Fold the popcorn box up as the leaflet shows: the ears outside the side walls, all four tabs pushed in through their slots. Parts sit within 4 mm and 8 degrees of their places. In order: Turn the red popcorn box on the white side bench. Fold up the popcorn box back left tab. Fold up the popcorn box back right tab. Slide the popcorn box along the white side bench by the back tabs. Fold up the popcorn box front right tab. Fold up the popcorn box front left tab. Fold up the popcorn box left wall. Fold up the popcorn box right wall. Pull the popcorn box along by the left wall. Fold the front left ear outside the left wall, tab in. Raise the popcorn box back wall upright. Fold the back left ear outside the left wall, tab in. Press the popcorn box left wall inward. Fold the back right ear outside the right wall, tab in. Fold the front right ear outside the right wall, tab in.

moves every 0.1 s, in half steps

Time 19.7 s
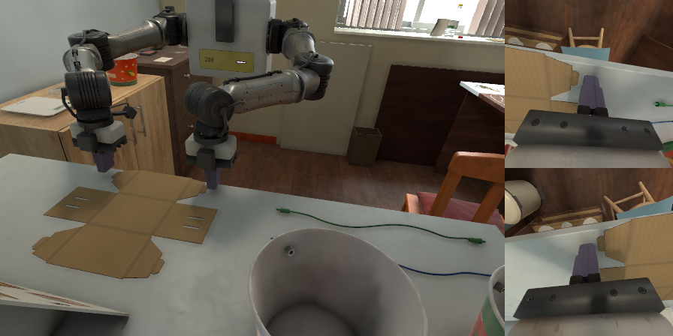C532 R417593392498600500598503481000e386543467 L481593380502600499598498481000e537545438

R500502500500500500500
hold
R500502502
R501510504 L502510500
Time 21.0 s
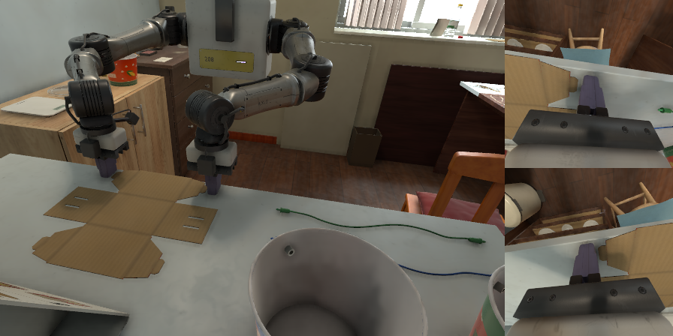C532 R417597393498600501598503481000e386545467 L481597380502600500598498481000e537546438

R515502495 L490500500
R516502497 L492500502
R510498498
R508496500
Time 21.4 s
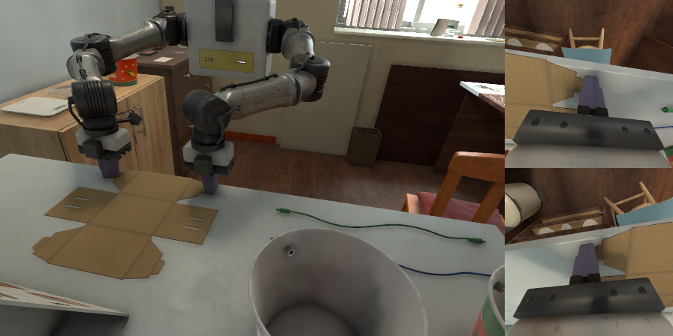C532 R419597392497600501598503481000e387545466 L479597380503600499598497481000e536547438

R508492500
R510488498
R512490498
R516492497
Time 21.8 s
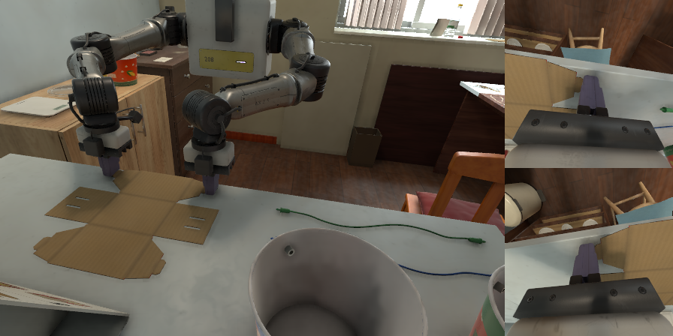C532 R420595392497600501598503481000e388544466 L480597380503600499598497481000e536546438

R518496497
R518502497
R514508497
R510506498
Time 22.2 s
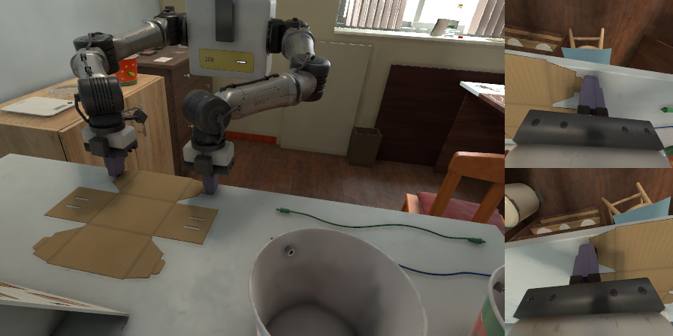C532 R423595391497600501598503481000e390544465 L479597380503600499598497481000e536547438

R508506498
R506506499e504494499
R504506499
R502506500
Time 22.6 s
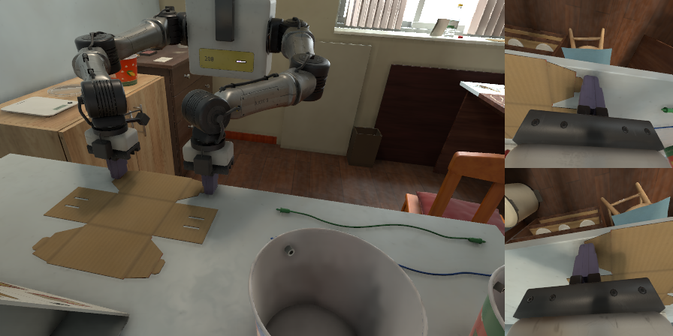C532 R424596391497600500598503481000e391544465 L479597380502600499598498480000e536546438

L496500501
L492500502
L492498502
L493494503
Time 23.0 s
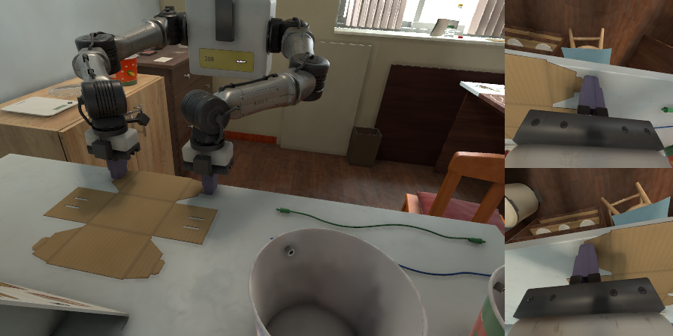C532 R424596391497600500598503481000e391544465 L479597380503600499598497481000e535546438

R502506502500500500500 L491490504
L489488504
L487492505
L485496505
